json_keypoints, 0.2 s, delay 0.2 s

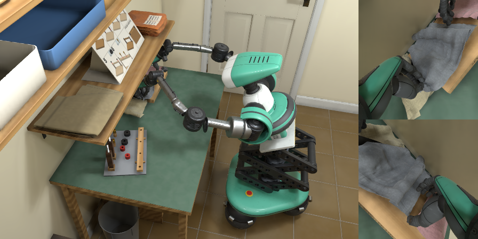R 800 -171 66, 4 1 -100, 96 29 4, 65, tips 15 7 125, 21 87 126, 4 87 125, -12 88 122, -28 90 109. L 773 42 72, 4 0 -100, -94 35 -4, 0, tips 16 -41 123, 22 -52 125, 4 -50 124, -12 -47 122, -28 -49 109. Base. Camera 196 1478 1286, 18 -72 -67, -97 -25 0
{"right": {"points": [795.9, -172.9, 185.6, 759.6, -183.5, 64.0, 841.1, -159.2, 67.3], "thumb": [15.0, 6.9, 124.6], "index": [21.0, 86.9, 125.7], "middle": [4.0, 87.3, 125.2], "ring": [-12.4, 87.5, 121.8], "little": [-27.6, 89.8, 108.8]}, "left": {"points": [767.8, 42.6, 192.0, 763.5, 45.5, 71.7, 782.3, 38.6, 72.5], "thumb": [15.6, -41.1, 122.7], "index": [22.4, -51.8, 125.3], "middle": [4.4, -50.4, 124.1], "ring": [-12.4, -46.9, 121.5], "little": [-27.5, -48.8, 109.2]}, "base": [0.0, 0.0, 0.000]}

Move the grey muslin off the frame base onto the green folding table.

{"right": {"points": [815.8, -163.9, 176.1, 779.7, -173.5, 54.3, 862.0, -151.2, 58.1], "thumb": [15.2, 7.2, 124.6], "index": [21.0, 87.3, 125.7], "middle": [4.0, 86.6, 125.2], "ring": [-12.5, 87.3, 121.8], "little": [-27.6, 89.6, 108.9]}, "left": {"points": [767.8, 42.7, 191.9, 763.5, 45.6, 71.6, 782.3, 38.7, 72.5], "thumb": [17.6, -56.7, 116.3], "index": [20.2, -40.1, 120.3], "middle": [4.8, -46.7, 122.3], "ring": [-12.4, -46.8, 121.5], "little": [-27.5, -48.7, 109.2]}}
